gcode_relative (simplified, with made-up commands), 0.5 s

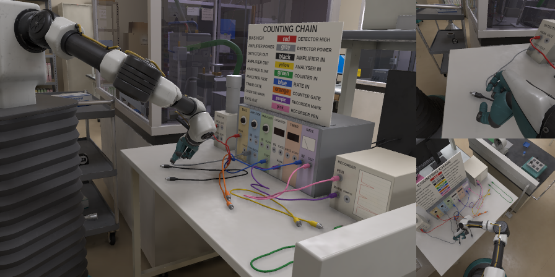R 310 -401 837, -22 48 -85, 91 42 0, 16, tips 17 26 106, 17 69 108, 6 44 74, -10 41 66, -21 39 59. Base. Camera -703 -1078 1266, 85 45 -27, 47 -88 3

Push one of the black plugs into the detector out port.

G91 G1 X3.1 Y26.0 Z-25.9 A0.6 B0.1 C0.0 S15.8
